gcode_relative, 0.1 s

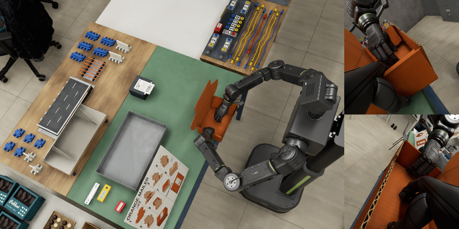R 472 -17 15, 0 1 -100, 23 97 1, 51, tips 12 8 104, 18 71 105, 3 71 105, -10 72 102, -23 73 92. L 488 127 13, -5 -5 -100, -5 100 -5, 9, tips 14 -28 104, 17 -48 104, 4 -52 104, -10 -50 101, -25 -49 92. Base. Camera 266 788 1853, 25 -34 -91, -90 -44 -8

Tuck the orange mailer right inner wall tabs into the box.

T1 G91 G1 X-0.3 Y2.8 Z5.4 A0.1 B0.0 C0.3 S51.0
T2 G91 G1 X0.4 Y0.2 Z1.5 A0.0 B0.0 C0.0 S0.0
T2 M100 (thumb) 0.9 -6.1 -2.9
T2 M100 (index) 0.0 3.6 -1.5
T2 M100 (middle) 0.0 1.5 -0.5
